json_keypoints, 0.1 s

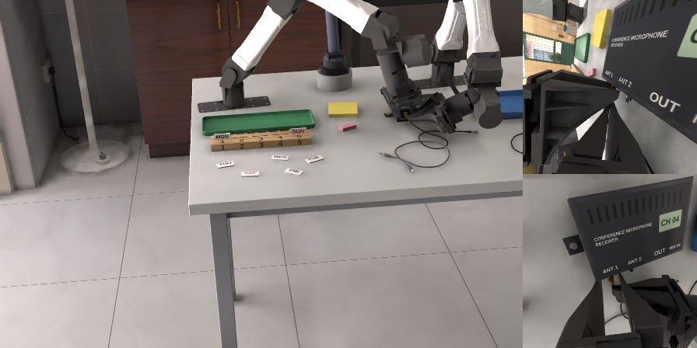R 300 111 809, 7 30 -95, 9 95 30, 28. L 324 121 807, -20 -87 -44, 3 45 -89, 3. Camera 2025 -494 1624, -87 12 -48, 16 99 -5
{"right": {"points": [291.9, 75.1, 923.1, 297.8, 87.8, 801.5, 302.1, 133.4, 816.0]}, "left": {"points": [347.9, 225.5, 860.1, 324.8, 125.7, 796.4, 324.0, 115.3, 817.4]}}

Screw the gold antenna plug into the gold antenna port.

{"right": {"points": [290.2, 59.9, 913.2, 297.8, 92.9, 795.6, 301.7, 135.6, 817.7]}, "left": {"points": [347.8, 225.5, 860.1, 324.8, 124.9, 798.0, 324.1, 116.0, 815.9]}}
